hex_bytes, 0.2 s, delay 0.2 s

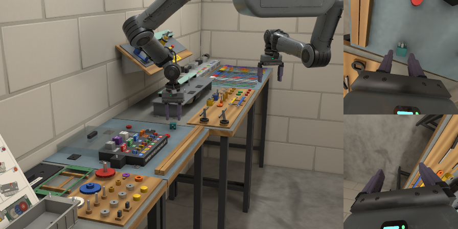R 486 435 2041, 0 100 0, -98 0 -21, 94. L 6 557 1800, 1 100 -1, -99 1 14, 42. Base. Camera 610, 0 29 96, 100 0 0

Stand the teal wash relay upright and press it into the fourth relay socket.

8008008008008008000008008008068008008008E5800800800
